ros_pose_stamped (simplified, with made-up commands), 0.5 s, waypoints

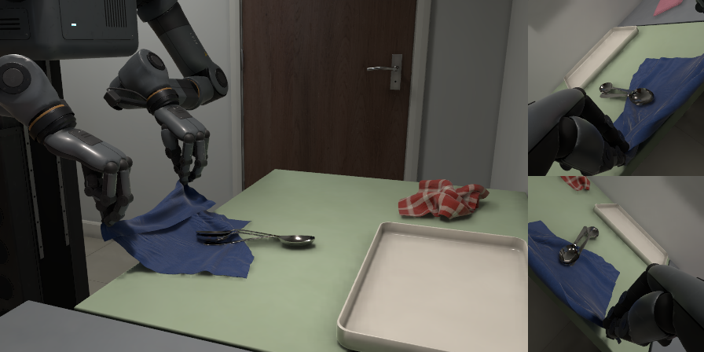R 332 -266 86, 5 -1 -100, 98 20 5, 0, tips 15 43 124, 24 49 124, 6 51 125, -14 43 57. L 328 -38 86, 4 0 -100, -97 24 -4, 0, tips 13 -40 124, 24 -48 124, 6 -49 123, -14 -43 56. Base. Camera 804 -838 333, -35 90 -26, 93 37 0
right_pose: {position: {x: 0.3323, y: -0.2663, z: 0.0857}, orientation: {x: 0.634, y: 0.773, z: 0.013, w: 0.020}}
right_gripper: {position: 0.0000}
right_thumb: {thumb_x: 0.0147, thumb_y: 0.0434, thumb_z: 0.1240}
right_index: {index_x: 0.0236, index_y: 0.0485, index_z: 0.1243}
right_middle: {middle_x: 0.0056, middle_y: 0.0507, middle_z: 0.1250}
right_ring: {ring_x: -0.0136, ring_y: 0.0430, ring_z: 0.0566}
left_pose: {position: {x: 0.3282, y: -0.0385, z: 0.0861}, orientation: {x: -0.618, y: 0.786, z: -0.014, w: 0.016}}
left_gripper: {position: 0.0000}
left_thumb: {thumb_x: 0.0131, thumb_y: -0.0404, thumb_z: 0.1238}
left_index: {index_x: 0.0236, index_y: -0.0483, index_z: 0.1242}
left_middle: {middle_x: 0.0056, middle_y: -0.0488, middle_z: 0.1235}
left_ring: {ring_x: -0.0136, ring_y: -0.0427, ring_z: 0.0563}
base: {forward: 0.0000, left: 0.0000, turn_left: 0.000}

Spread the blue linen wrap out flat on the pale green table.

right_pose: {position: {x: 0.3596, y: -0.2797, z: 0.1181}, orientation: {x: 0.636, y: 0.770, z: -0.026, w: -0.030}}
right_thumb: {thumb_x: 0.0225, thumb_y: 0.0831, thumb_z: 0.1014}
right_index: {index_x: 0.0219, index_y: 0.0299, index_z: 0.1152}
right_middle: {middle_x: 0.0056, middle_y: 0.0320, middle_z: 0.1133}
right_ring: {ring_x: -0.0135, ring_y: 0.0428, ring_z: 0.0563}
left_pose: {position: {x: 0.3518, y: -0.0507, z: 0.1136}, orientation: {x: -0.607, y: 0.794, z: 0.019, w: -0.026}}
left_thumb: {thumb_x: 0.0228, thumb_y: -0.0794, thumb_z: 0.1025}
left_index: {index_x: 0.0219, index_y: -0.0281, index_z: 0.1142}
left_middle: {middle_x: 0.0056, middle_y: -0.0326, middle_z: 0.1131}
left_ring: {ring_x: -0.0134, ring_y: -0.0425, ring_z: 0.0566}
base: {forward: 0.0002, left: 0.0000, turn_left: 0.000}
